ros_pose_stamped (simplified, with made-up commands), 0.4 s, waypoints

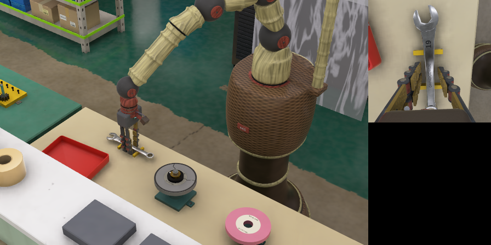R 630 -233 21, 1 0 -100, -100 -8 -1, 36. Camera 1714 1014 1431, -59 -52 -62, -67 74 0
pose: {position: {x: 0.6297, y: -0.2329, z: 0.0214}, orientation: {x: -0.736, y: 0.677, z: -0.004, w: 0.002}}
gripper: {position: 0.0357}

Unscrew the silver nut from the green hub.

pose: {position: {x: 0.6357, y: -0.2106, z: 0.0731}, orientation: {x: -0.706, y: 0.706, z: -0.046, w: 0.026}}
gripper: {position: 0.0317}
